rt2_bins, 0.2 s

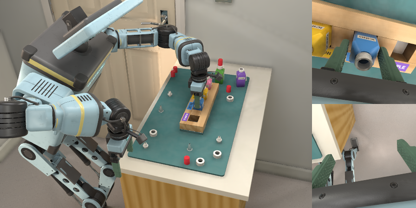R 385 -314 181, 0 0 -100, 0 -100 0, 110. L 552 185 86, 0 0 -100, -6 -100 0, 52. Base. Camera 775 -1111 1074, -25 76 -60, 96 27 -6

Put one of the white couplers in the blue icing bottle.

0 128 128 128 128 128 128 0 127 127 152 128 128 128 135 128 128 128
